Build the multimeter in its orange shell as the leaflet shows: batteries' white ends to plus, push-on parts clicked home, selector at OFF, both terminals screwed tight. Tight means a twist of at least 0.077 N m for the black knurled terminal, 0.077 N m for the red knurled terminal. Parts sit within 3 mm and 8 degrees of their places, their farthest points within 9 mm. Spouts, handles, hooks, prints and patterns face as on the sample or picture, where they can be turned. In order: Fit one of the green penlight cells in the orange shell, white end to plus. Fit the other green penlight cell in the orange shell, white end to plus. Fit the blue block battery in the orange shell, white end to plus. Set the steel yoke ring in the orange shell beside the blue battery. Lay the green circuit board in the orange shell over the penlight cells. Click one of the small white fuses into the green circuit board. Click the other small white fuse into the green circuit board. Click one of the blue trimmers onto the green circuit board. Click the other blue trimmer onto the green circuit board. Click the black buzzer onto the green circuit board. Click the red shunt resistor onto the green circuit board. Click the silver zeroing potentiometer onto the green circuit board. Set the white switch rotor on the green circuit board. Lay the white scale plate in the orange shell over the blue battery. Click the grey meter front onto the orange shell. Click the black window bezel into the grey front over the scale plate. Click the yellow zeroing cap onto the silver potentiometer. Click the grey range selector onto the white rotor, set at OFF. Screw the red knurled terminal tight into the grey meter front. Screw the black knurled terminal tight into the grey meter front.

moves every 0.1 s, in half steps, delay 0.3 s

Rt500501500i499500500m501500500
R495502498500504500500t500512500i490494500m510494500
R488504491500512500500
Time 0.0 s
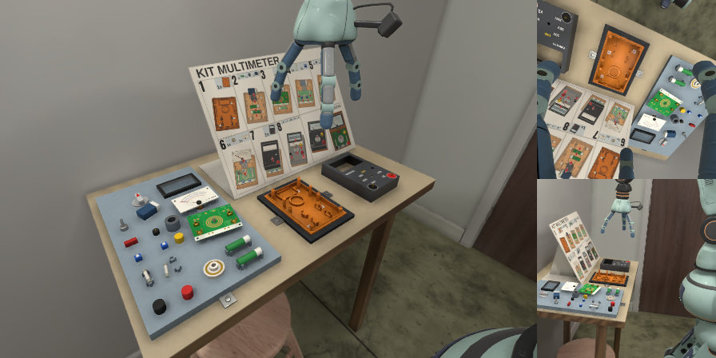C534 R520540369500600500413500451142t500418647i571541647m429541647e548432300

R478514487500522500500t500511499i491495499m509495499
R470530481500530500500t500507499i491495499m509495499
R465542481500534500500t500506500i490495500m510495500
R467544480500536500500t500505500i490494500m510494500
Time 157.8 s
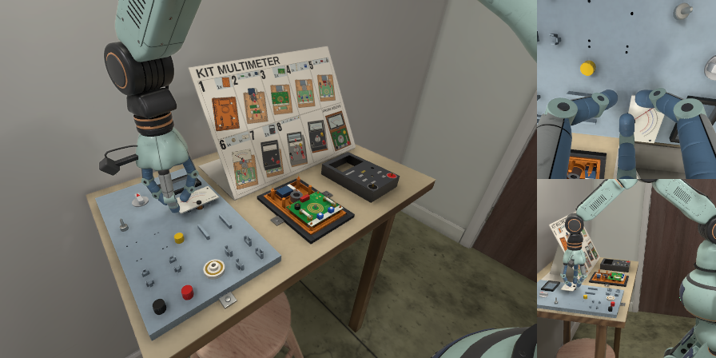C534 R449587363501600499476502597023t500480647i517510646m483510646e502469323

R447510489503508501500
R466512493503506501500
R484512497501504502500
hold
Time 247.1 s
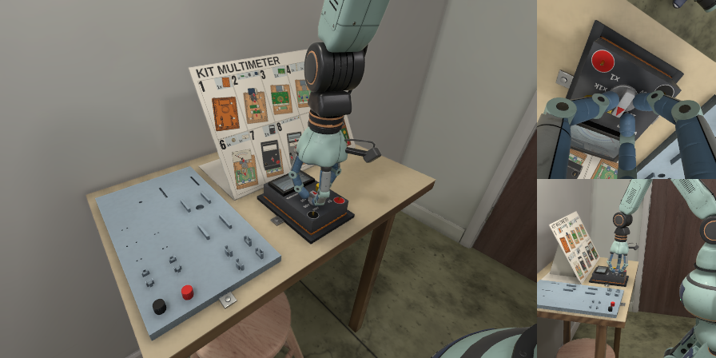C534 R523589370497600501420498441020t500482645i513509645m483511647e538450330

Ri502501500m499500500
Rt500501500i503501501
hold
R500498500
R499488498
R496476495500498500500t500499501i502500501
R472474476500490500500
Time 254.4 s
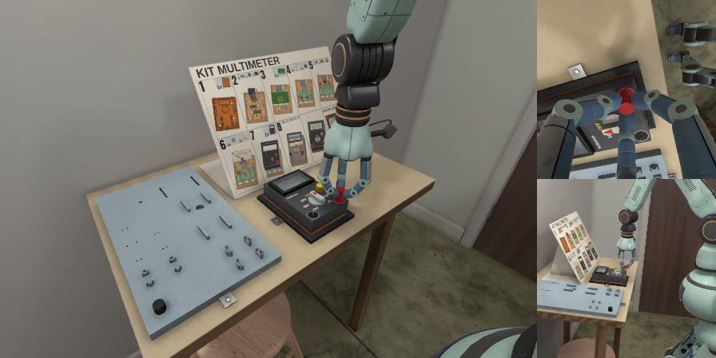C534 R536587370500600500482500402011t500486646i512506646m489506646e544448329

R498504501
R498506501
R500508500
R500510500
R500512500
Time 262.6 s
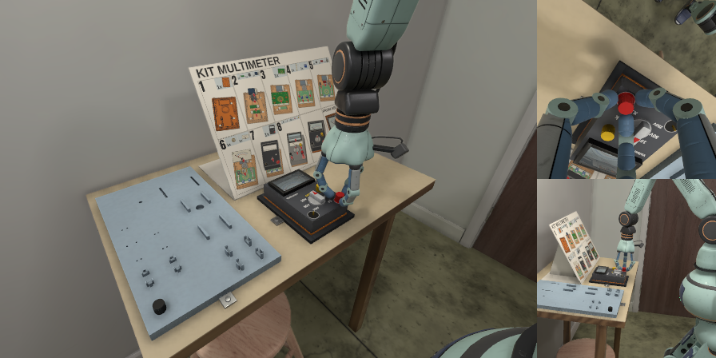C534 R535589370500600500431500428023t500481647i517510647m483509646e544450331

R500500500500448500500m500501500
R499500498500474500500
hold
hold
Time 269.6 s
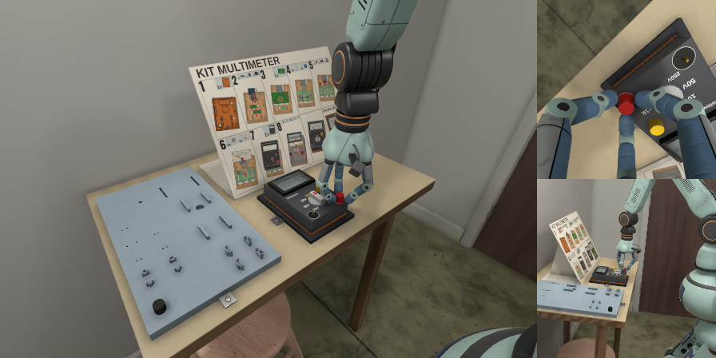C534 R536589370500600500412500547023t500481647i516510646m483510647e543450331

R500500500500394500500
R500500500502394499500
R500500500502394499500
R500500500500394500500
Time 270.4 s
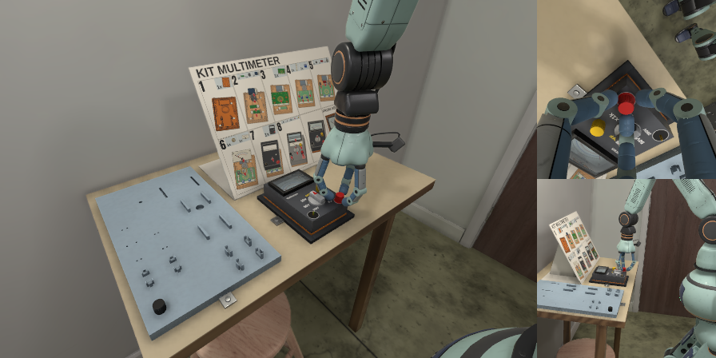C534 R536589370500600500455500411023t500481647i517510647m483510647e543450331

R500500500
hold
R500500500500500500500
hold
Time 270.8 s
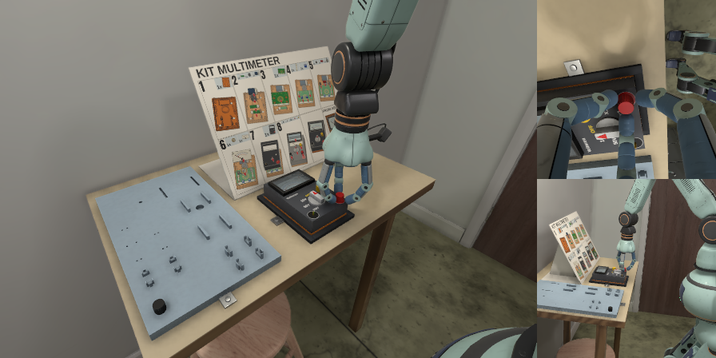C534 R535589370500600500496500400023t500481647i517510647m484510647e543450331

Rt500505500i495497500m504498500
R500500500500506500500
R500500500500514500500t500505500i495497500m504497500
R500500500500530500500t500502499i497498498m502499499
R500500500500548500500t500506497i492495495m507496496
R500500500500572500500t500509495i488493492m511493493
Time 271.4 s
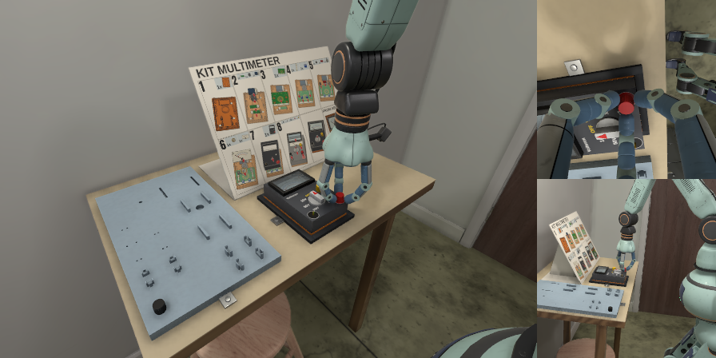C534 R536589370500600500494500400017t500484647i514508647m485509647e543450331

R500500500500592500500
R500500500500600500500t500509495i488493493m511493493
R500498500500602500500t500510494i487493492m513492492
R498498501500606500500t500512494i485492491m515491491
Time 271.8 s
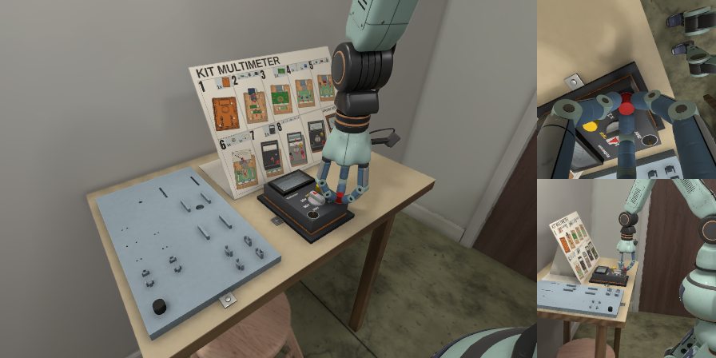C534 R536590370500600500459500409012t500486646i512507646m488507646e543450331

R500498500500604500500
R500500500500604500500
R500498500500604500500m514491491
R500498500500604500500
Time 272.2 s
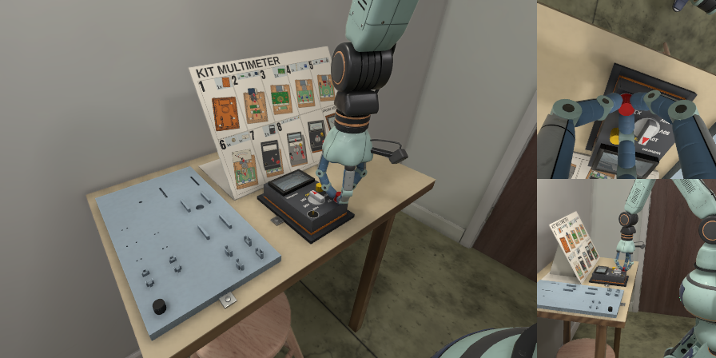C534 R535590370500600500407500463011t500486645i512506645m488507645e543450331

R500498500500604500500
R500500500501602502500
R500500500501604502500
R500498500498604501500
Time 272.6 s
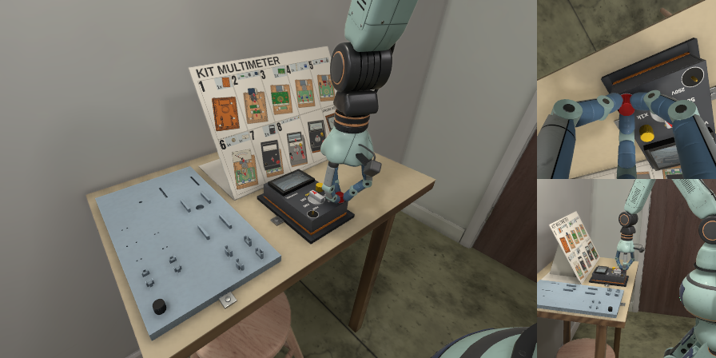C534 R535590370501600500408500539011t500487645i512506645m488507645e543450331

R500498500498606501500
R500498500500604500500
R500498500500602500500
R500498500500604500500
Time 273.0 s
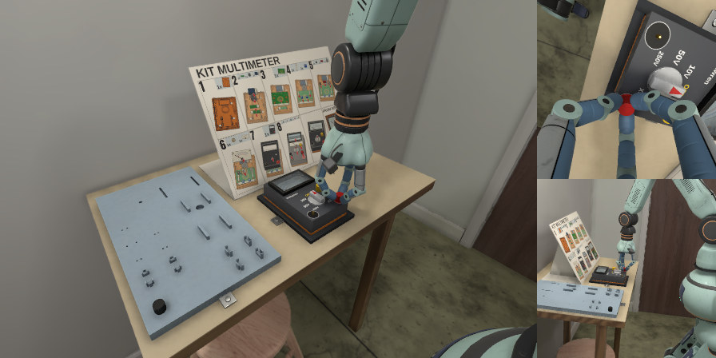C534 R535590370500600500461500592011t500487645i512506645m488507645e543450331

R500500500500606500500
R500500500500602500500
R500498500500604500500
R500498500500604500500
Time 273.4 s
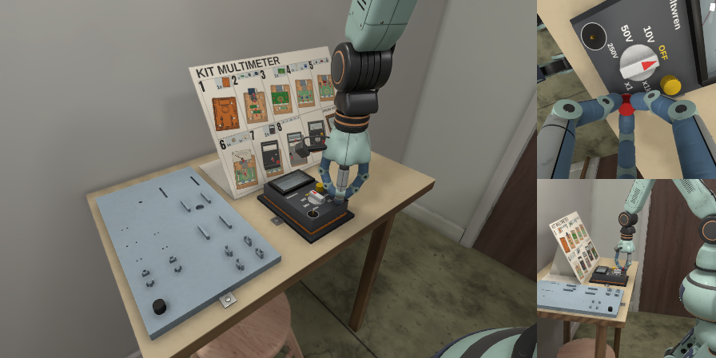C534 R535590371500600500537500593011t500487645i512506645m488507645e543450331

R499498498500602500500
R499498498500604500500
R500498500500604500500
R500500500500606500500
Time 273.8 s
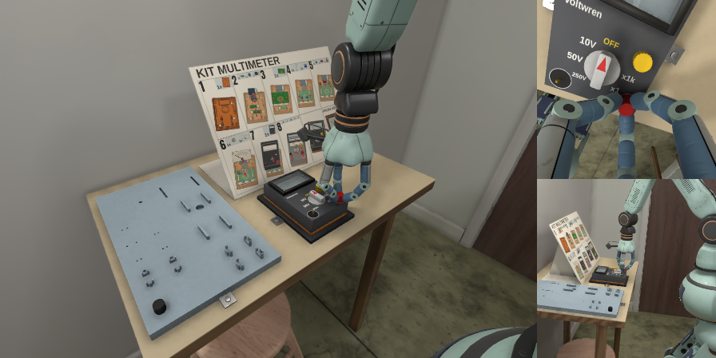C534 R535590371500600500591500541011t500487645i512506645m488507645e543450331

R500500500500602500500i485494491m513490491
R500498500499604498500t500507497i489498495m508492495
R500498500499600498500m507491495
R500498500500578500500i487500495
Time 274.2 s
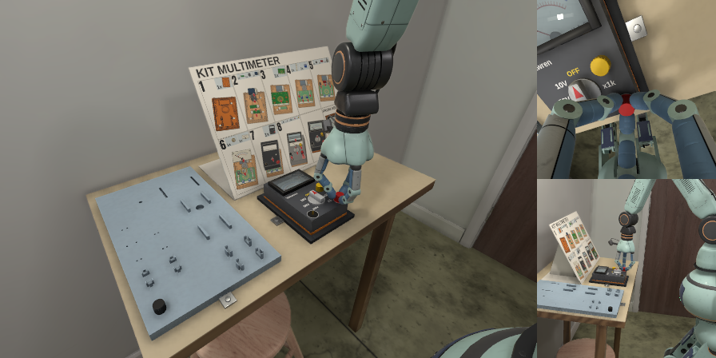C534 R535590370500600500594500465011t500487645i512505645m489508645e543450331

R500500500500484500500m505488495
hold
Ri485502494m504487495
hold
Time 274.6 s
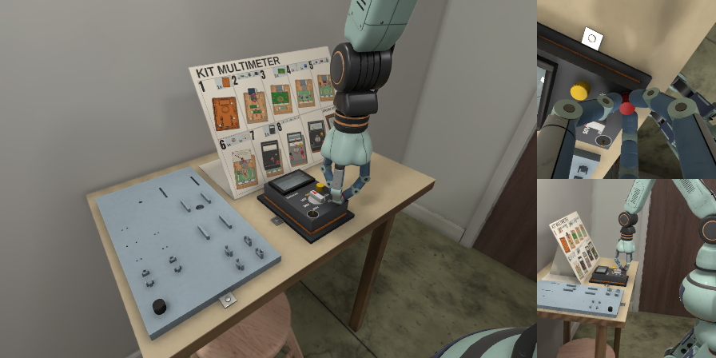C534 R535590370500600500549500413012t500486646i514504646m491510645e543450331

hold
R500498500500512500500t500509495i483499492m507486493
R500498500500522500500t500512493i480497490m510484491
R500500500500516500500t500513493i478496489m512483490
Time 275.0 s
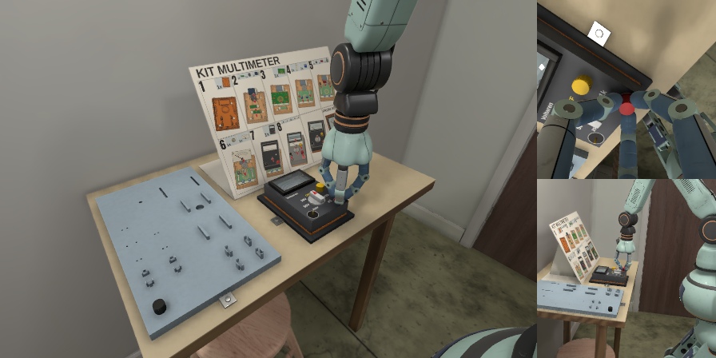C534 R535590370500600500566500425012t500486646i513506646m490509645e543450331

hold
Rm512483489
Ri478497488
Rt500510495i483498492m511490493
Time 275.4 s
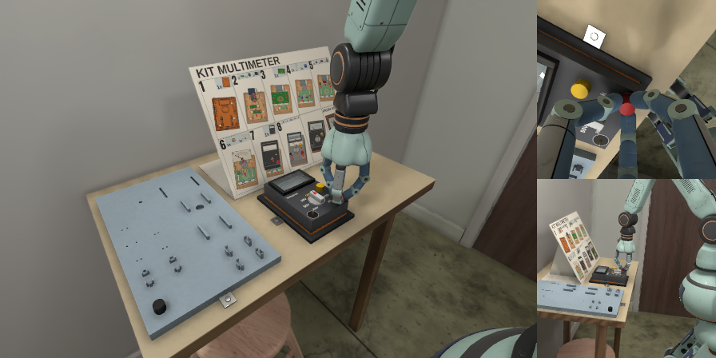C534 R535590370500600500558500419011t500487645i513505646m490508645e543450331

Rt500503499i494499498m503495498
Rt500499500i501500500m499500500
Rt500497500i502502500m497500500
Rm497500500
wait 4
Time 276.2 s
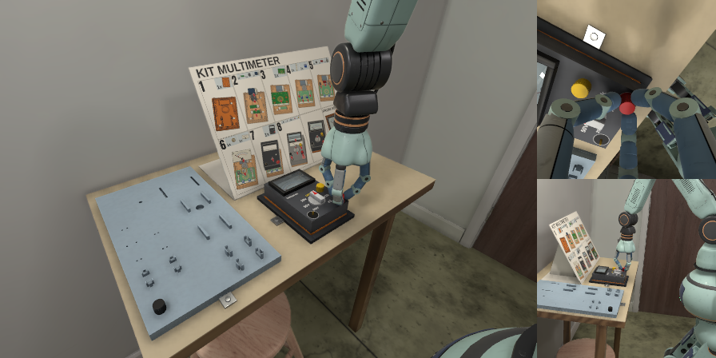C534 R535590370500600500558500418017t500484645i515506646m487510645e543450331

hold
R500486500
R497472497500496500500
R480462486500470500500
R460462472500442500500t500498500i501501500m498500500
R443476461500428500500t500497501i502502500m497500501
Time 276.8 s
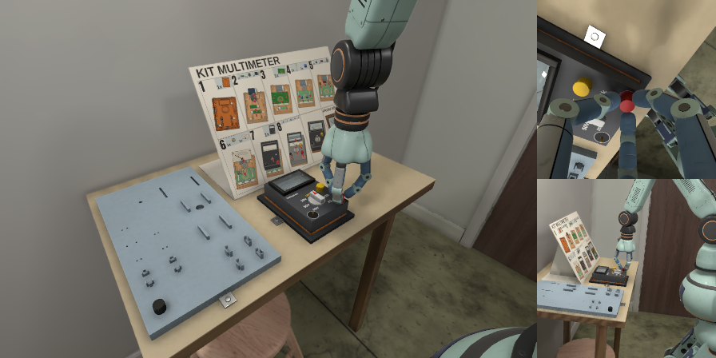C534 R535588370500600500558500419017t500484645i515507646m487510645e543449330

R434494453500422500500
R431506450498422501500m498500501
R431508450498422501500
R433508450498422501500
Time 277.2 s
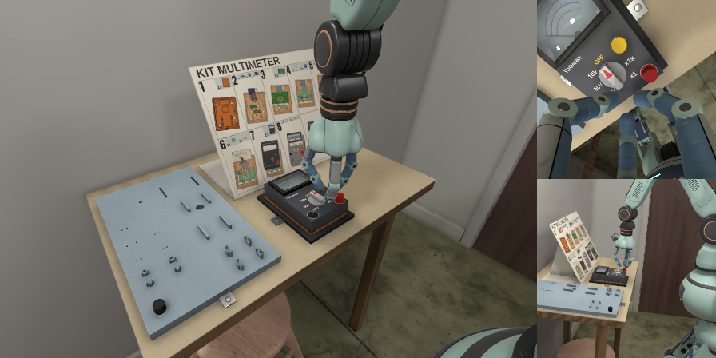C534 R526582364501600500587500450020t500482646i516508646m485510646e541444323

R431508450499422503500t500499500m499500500
R431508450501422502500
R432508452501424502500
R432508452498424501500
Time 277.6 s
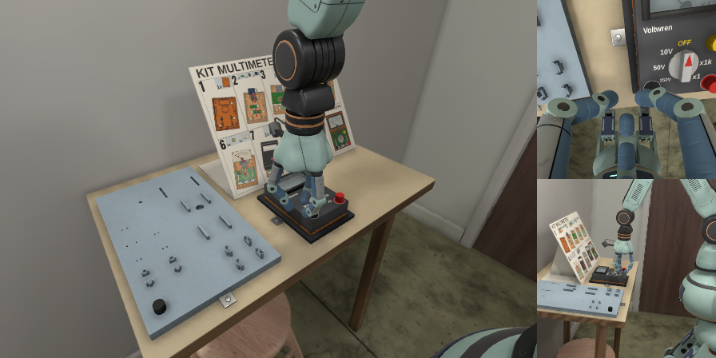C534 R511583353501600500600499508022t500481646i517509646m484510646e534444318

R431508450498424501500
R431508450498424501500
R431508450499422503500
R432508452499422503500
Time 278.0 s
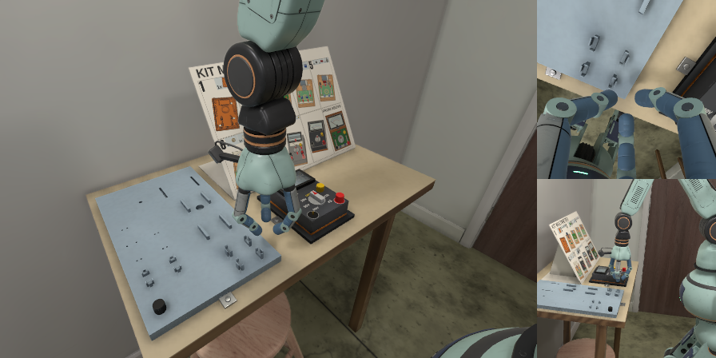C534 R496585342501600500579499561023t500480646i517509646m483510646e526445315

R432508452500422500500
R429508451500422500500
R431508450499422503500
R433508450499424503500
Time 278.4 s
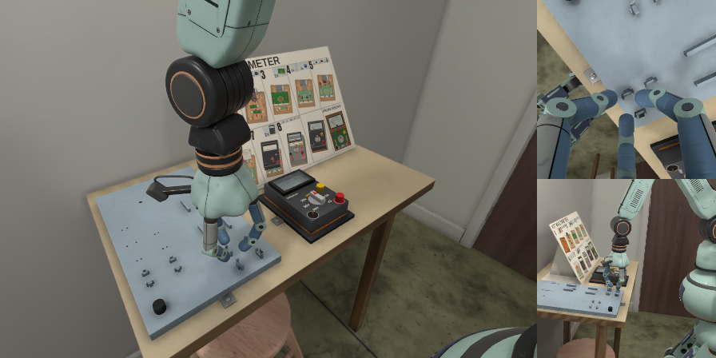C534 R481587332500600500532500595023t500480646i517509646m483510646e517447310

R434508451500426500500
R443512459500434500500
R454516467498446501500
R472516480498464501500
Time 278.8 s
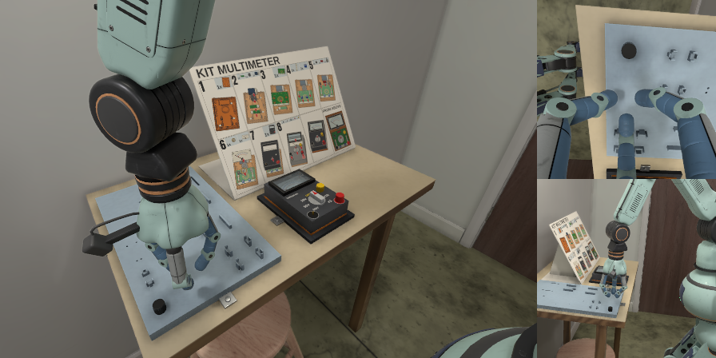C534 R466588321500600500475500597023t500480646i517509646m483510646e509450305

R486514490501478502500
R494508496501490502500i500501500
hold
hold
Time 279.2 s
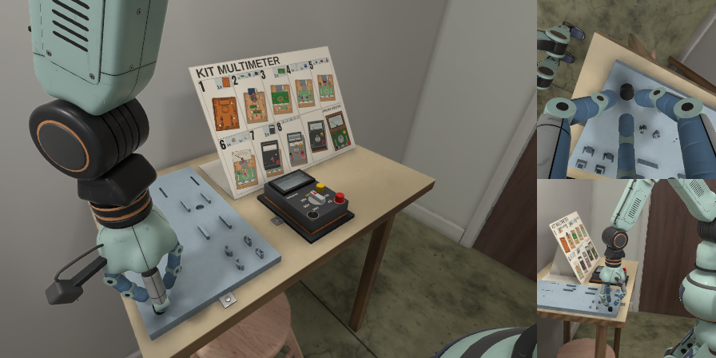C534 R458592315501600500442500582023t500480646i517509646m483510646e502454302

R501508502
R500516500
R500518500
R500516500
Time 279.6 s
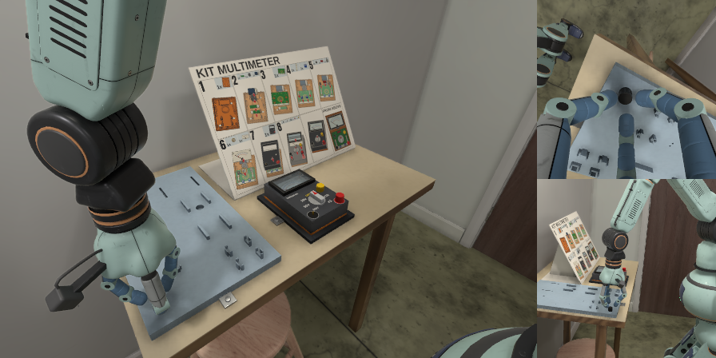C534 R457592315500600500440500580024t500480646i517510646m483510646e501455302

R500512500
R500508500
hold
hold
